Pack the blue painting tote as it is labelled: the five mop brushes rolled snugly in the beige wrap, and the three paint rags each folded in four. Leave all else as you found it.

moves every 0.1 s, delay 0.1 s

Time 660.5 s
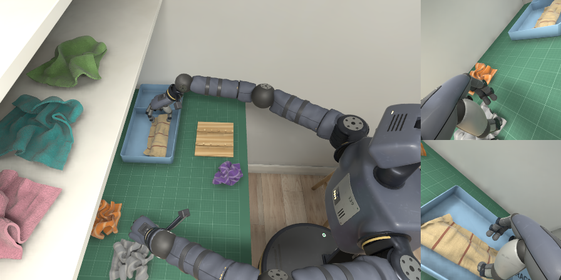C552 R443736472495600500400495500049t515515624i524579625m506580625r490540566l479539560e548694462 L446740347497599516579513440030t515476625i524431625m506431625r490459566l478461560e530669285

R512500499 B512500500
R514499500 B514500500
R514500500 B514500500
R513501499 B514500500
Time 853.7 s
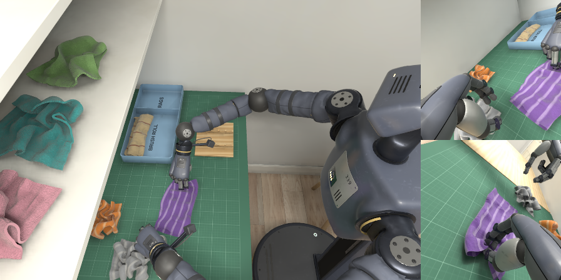C552 R472759404499600496482496402000t516541622i523556624m506557623r490543556l478542550e544698461 L454735340503595531578517440029t515475624i523431625m507431625r490460566l478461559e526672257

R500495500
R500495499
R499492498499501500500
R499490496498502500500e500495504
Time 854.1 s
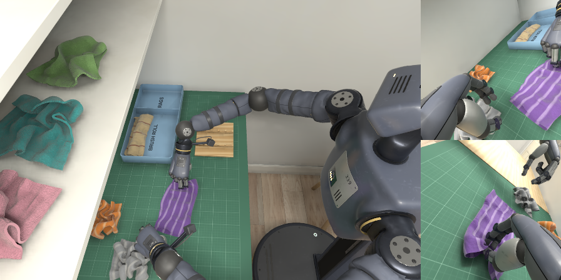C552 R472756404499600496482496402000t516541622i523556624m506557623r490543556l478542550e544697462 L454735340503595531578517440029t515475624i523431625m507431625r490460566l478461559e526672257

R499489495497503501500e501495505
R499489495496503501500
R499489495496503501500
R499490496496503501500
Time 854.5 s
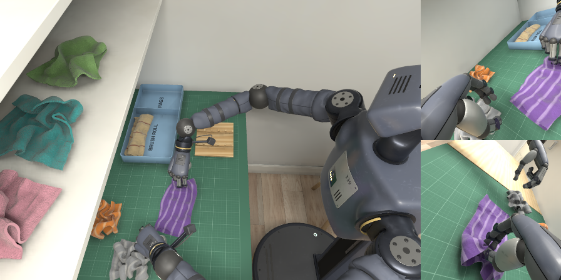C552 R471752402498600491478491403000t516541622i523556624m506557623r490543556l478542550e545696463 L454735340503595531578517440029t515475624i523431625m507431625r490460566l478461559e526672257

R499489495496502501500
R499489495496502501500
R499490495496503501500
R499490495497503501500
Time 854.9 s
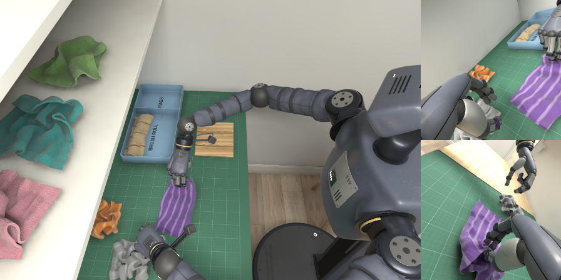C552 R470747399496599485474485405000t516541622i523557624m506557623r490543556l478542550e546696465 L454735340503595531578517440029t515475624i523431625m507431625r490460566l478461559e526672257

R500494497498502500500
hold
R500500500
hold
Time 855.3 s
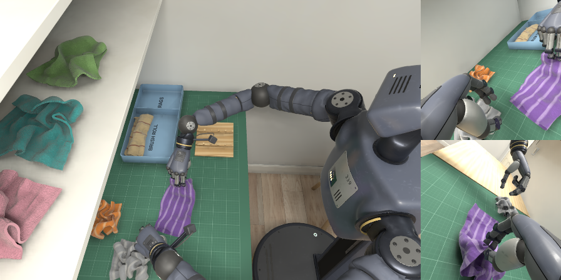C552 R470745398495598483472482406000t516541622i523557624m506557623r490543556l478542550e546696465 L454735340503595531578517440029t515475624i523431625m507431625r490460566l478461559e526672257

hold
hold
R500500500
hold
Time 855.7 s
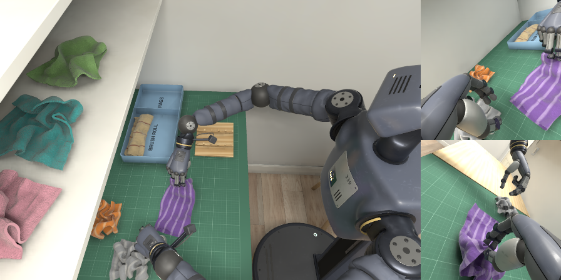C552 R470745398495598483472482406000t516541622i523557624m506557623r490543556l478542550e546696465 L454735340503595531578517440029t515475624i523431625m507431625r490460566l478461559e526672257

hold
R501504502502499500500 L501496493501502501500
R501509505504498499500t501515494i498492497m499493497r500499501l500500501 L502493485501503501500
R501511505505497499500t503526487i497486494m499488494 L503492482501503501500
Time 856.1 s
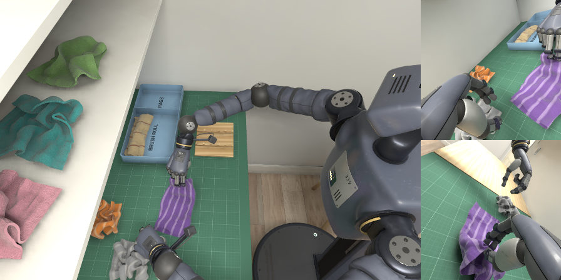C552 R470746399495599485473484405000t516541622i523557624m506557623r490543556l478542550e546696465 L454734338502595531577518439029t515475624i523431625m507431625r490460566l478461559e527672256

R502510505505497499500t504529485i497484493m499486493 L503493482501503501500
R502510505505497499500t504529484m499486493r500501500 L503493483501503501500
R501510506505498499500i498483493m498485493r500501499 L503492483501503501500
R501510505505498499500t504530483i497482492m498485492 L503493483501504500500
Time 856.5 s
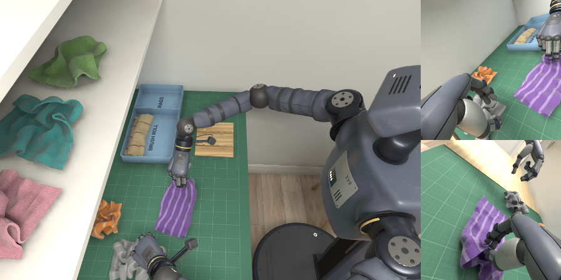C552 R471751402498600492477492403000t516543622i523557625m506556624r490543557l478542551e545696464 L455731330502595532574520436029t515475624i523431625m507431625r490460566l478461559e531674251

R502509505504498499500i497482492 L502493482501504500500
R501508504503499499500m503489494 L502495482501503501500e508501491
R501507504i498481492 L503496483501503501500e508500491
R502506504501500500500m500488493 L503496483501504501500e508502492
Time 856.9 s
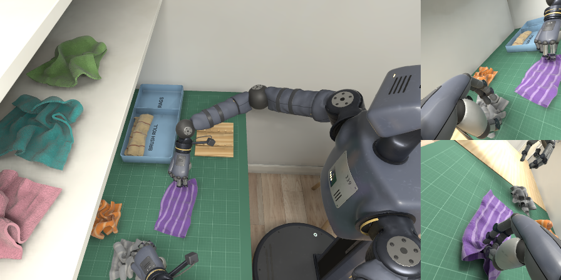C552 R471755404499600497478497402000t517544622i524557625m506553623r490543556l478542551e544696463 L456728322503594534570522432029t515475624i523431625m507431625r490460566l478461559e535675247

R502506504502500500500t503530484i496481492 L502496482501504501500
R501505504t502530483i497479491 L503497482501503501500
R501505504501500499500t501530484i497479491m496487493 L503498483501503501500
R501503504t499522489i494485494m496490495r500499502l501499501 L501498490
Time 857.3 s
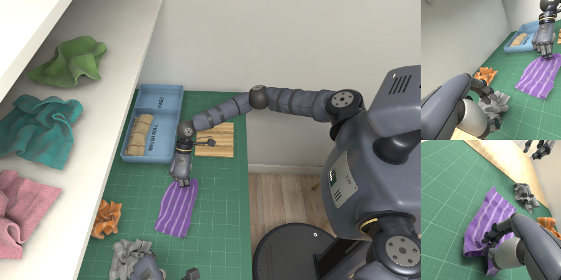C552 R472757406499600499479499402000t519544622i529555625m509553623r490543556l478542551e544696463 L457727315503594535566524429029t515475624i523431625m507431625r490460566l478461559e538676243

R501501503500500500500t497504498i494496498m498499499r500499503l501498505 L501499497
R501500503499500500500t497491502i498503500m499506502r500498508l500499505
R501500503t497489502i498504500m501508502r500498507l500499504 L500500500
R501500503499500500500t497486503i499507500m500511503
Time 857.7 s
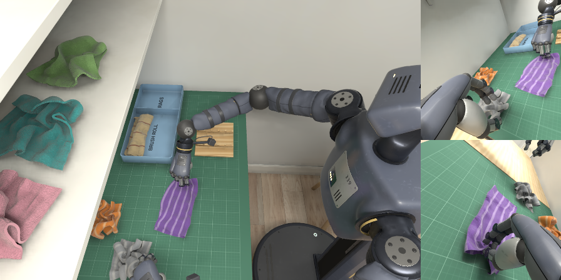C552 R472758407500600499479499402001t517541623i524557625m506555624r490541561l478540556e545697463 L457726313503594535565525428029t515475624i523431625m507431625r490460566l478461559e540677242

R500499503499500501500t499491501i500505500m500506501r500499503l500500502
R500499503t500494500i500505500m500505500
R501499503499500500500
R501500503499500500500t500496500i500504500m500504500l501499502
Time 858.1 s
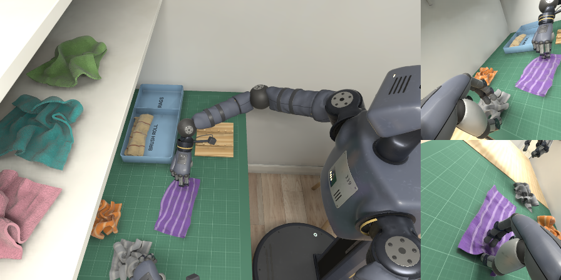C552 R473758408499600498479498402019t515529624i524564625m507564625r490540566l478540558e546697464 L457726313503594535565525428029t515475624i523431625m507431625r490460566l478461559e540677242

R501500503t500497500
R500500501499500500500
R500500500i500501500
hold
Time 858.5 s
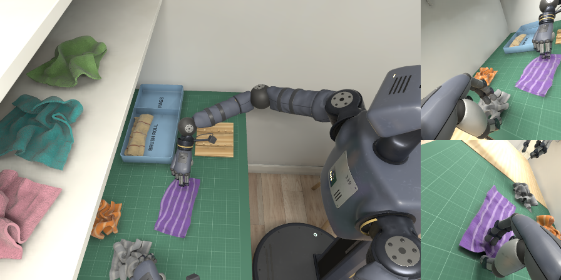C552 R473758409499600496479496402026t515526624i524567625m507567626r490540566l479539560e547697465 L457726313503594535565525428029t515475624i523431625m507431625r490460566l478461559e540677242

hold
R501499502t500497500i500503500m500503500
R501498505499500501500t500496500i500505500m500504500
R501498506498500501500t500495500i500505500m500505500
R501498505498500500500e502497504
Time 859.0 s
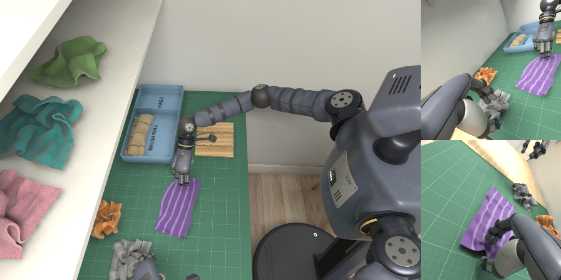C552 R473757410499600495479495402032t515524624i524570625m507570626r490540566l479539560e547697465 L457726313503594535565525428029t515475624i523431625m507431625r490460566l478461559e540677242

R501495503t500495500i500504500m500505500
R500491500499501500500
R498487495t500495500i500505500m500505500
R497484492
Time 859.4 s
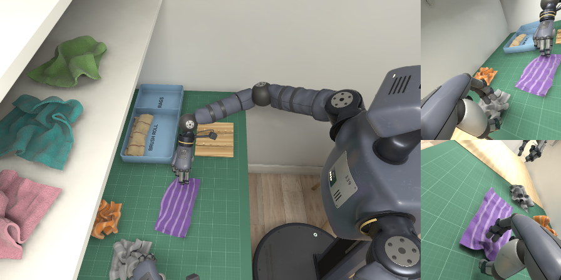C552 R473755411499600493478493403041t515519624i524575625m507575626r490540566l479539560e548696467 L457726313503594535565525428029t515475624i523431625m507431625r490460566l478461559e540677242

R496482490t500495500i500505500m500505500
R496483488500501500500m500503500
R495485483t501495500i500505500m500505499
R495489477501501500500i500503500m500503499
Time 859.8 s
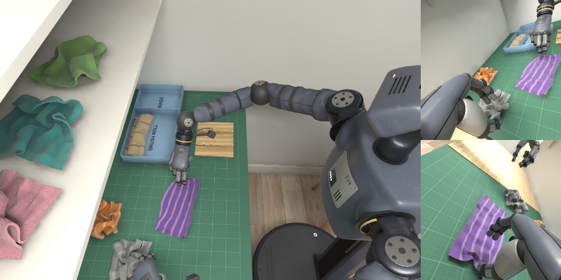C552 R471747406498600493477493403051t514514624i524580625m507580626r490540566l479539560e546694466 L457726313503594535565525428029t515475624i523431625m507431625r490460566l478461559e540677242

R493494470t500496500i500504500m500504500
R492497464502500500500t500497500i500503500e483497480
R491500462502501499500t500496500i500504500m500503500e481495477
R491499462502501499500i500503500m500503500e482497475
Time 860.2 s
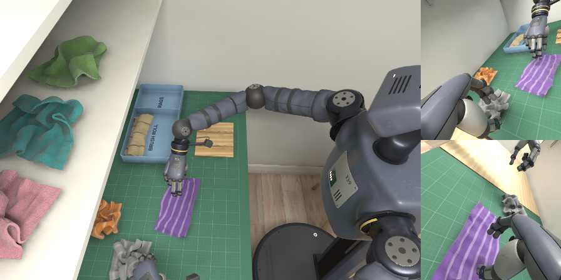C552 R468745392499600495476495403060t515510624i524584625m507584625r490540566l479539560e540692460 L457726313503594535565525428029t515475624i523431625m507431625r490460566l478461559e540677242

R492500462502500500500t500497500i500503500m500503500e483500473
R491499462502500500500t500497500i500503500m500503500e484499471
R491500462502501500500t500497500m500503500e484498469
R492500464502501500500e487497471
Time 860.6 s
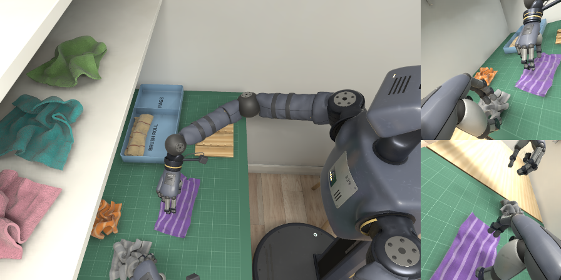C552 R464745376500600498476498403067t515506624i524588625m507588625r490540566l479539560e532692448 L457726313503594535565525428029t515475624i523431625m507431625r490460566l478461559e540677242

R496500478i500501500
hold
hold
R500500501
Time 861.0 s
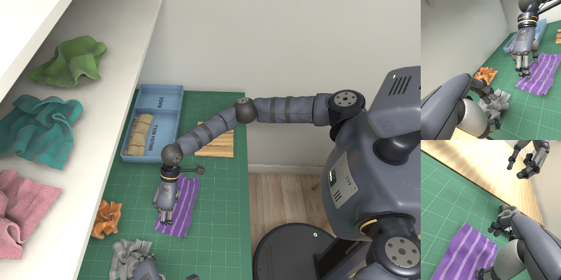C552 R462745368500600500475500403070t515505624i524589625m507589625r490540566l479539560e528691440 L457727313503594535565525429029t515475624i523431625m507431625r490460566l478461559e540677242

hold
Rt500502500i500499500 L500500499
R500504495t500501500m500498500
R499509491t500503500i500497500m500497500
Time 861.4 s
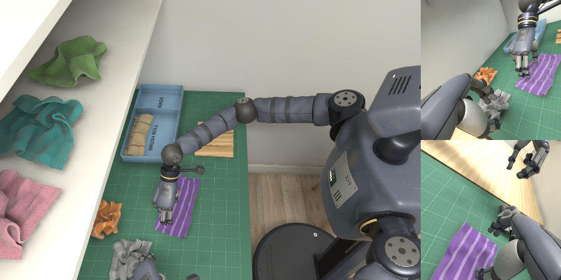C552 R462745368500600500475500403069t515505624i524589625m507589625r490540566l479539560e528691440 L457726313503594535565525428029t515475624i523431625m507431625r490460566l478461559e540677242

R498511490t500508500i500496500m499496500l500500499
R498511490500501500500t500503500l501500500
R499511489t500507500i500496500m500496500l500500499
R499511489t501514499i499492500m500492499r500500497l500500498
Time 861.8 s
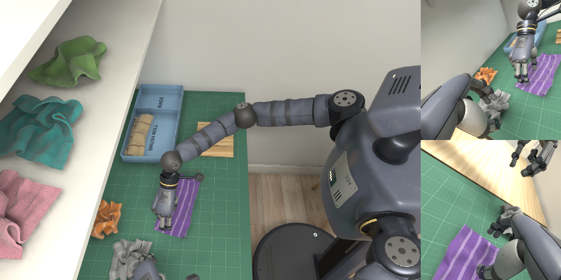C552 R461750364500600500474500403060t515510624i524585625m506586625r490540566l479539559e528693435 L457726313503594535565525429029t515475624i523431625m507431625r490460566l478461559e540677242

R498511490t500502500i500498500m500499500r500501500l500500501
R498511490501501500500t500497500m500499500r500500501l500500501
R499509492
R500508495
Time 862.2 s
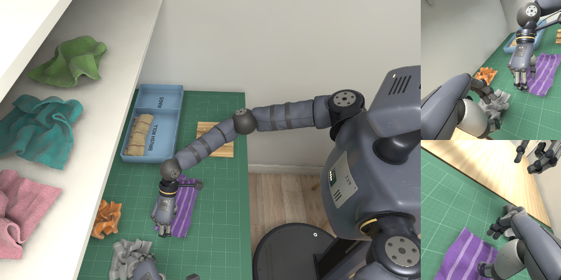C552 R461755359501600501474501404053t515514624i524582625m506582625r490540566l479539559e527695430 L457726313503594535565525428029t515475624i523431625m507431625r490460566l478461559e540677242

R500506498
R500505499
R500504500
R500504500501500500500
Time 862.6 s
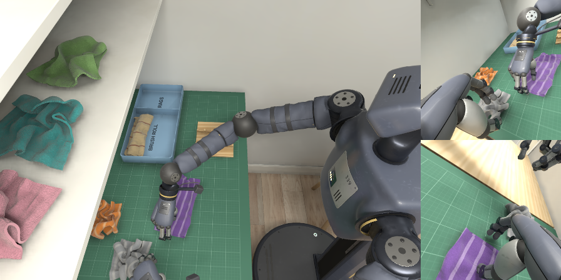C552 R461757358501600501473501404055t515512624i524582625m506582625r490540566l479539560e527696427 L457726313503594535565525428029t515475624i523431625m507431625r490460566l478461559e540677242

R500504500
R500504500
R500504500
R500503500501500500500
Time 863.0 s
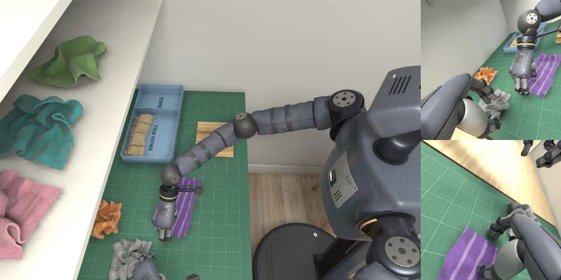C552 R461759358501600502473502404055t515512624i524582625m506582625r490540566l479539560e527697427 L457726313503594535565525429029t515475624i523431625m507431625r490460566l478461559e540677242

R500502500
hold
Rm500501500
hold
Rt500501500
R501501501t500505500i500497500m500498500r500500499
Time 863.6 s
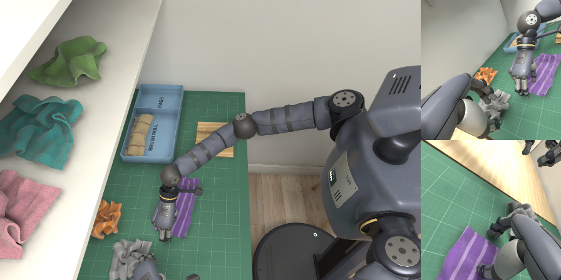C552 R461760358500600502473502404055t515512624i524582625m506582625r490540566l479539560e527697426 L457726313503594535565525428029t515475624i523431625m507431625r490460566l478461559e540677242

R501501502t500509500i500496500m500496500r500500497l500500497
R501501503t500511499i500494500m500494499l501500497
Rt500507500m500496500r500500497
R501501503t500508499i499492500m500495500r500500497l501501497
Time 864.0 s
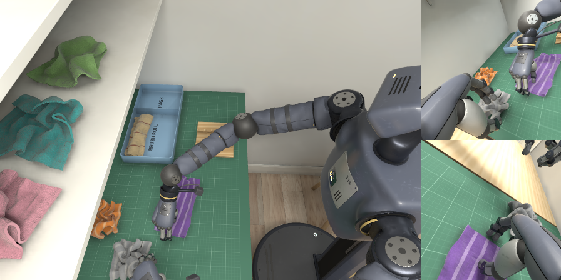C552 R461760359500600502473502404043t515520624i524580625m506578624r490540564l479539557e527697427 L457726313503594535565525429029t515475624i523431625m507431625r490460566l478461559e540677242

R501501503501499500500t500504500r500500497
R500501503t500506499i500492499m500495499r500500497
R500502503t500503499r500500497l500500498
R501502503t501507499i500492499m500495499l500500498
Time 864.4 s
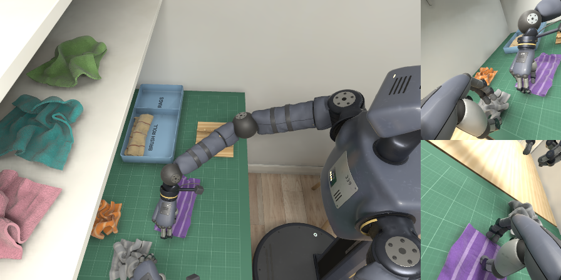C552 R461760360500600503474503403032t515527623i523575625m506573624r491540560l479540554e527697427 L457726313503594535565525429029t515475624i523431625m507431625r490460566l478461559e540677242

R501501503501499499500m500496500r500501498l500500498
R501501503i499494499m500496500r499501498l500501498
R501501503501499500500t500504499i500494499m500496500
R501501503t500504499i500494499m500496499r499501499
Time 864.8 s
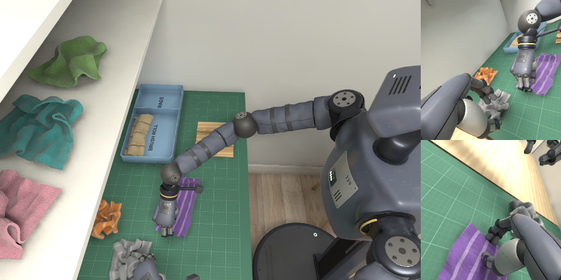C552 R461760361501600503475504403021t516532623i523569624m506568624r490541558l479540552e527697427 L457726313503594535565525429029t515475624i523431625m507431625r490460566l478461559e540677242

R501501503501499500500m500497500l500501499
R501500503m500498500r500502499
R501500503t500502500i500497500m500498500
Rt500502500i500497500m500498500
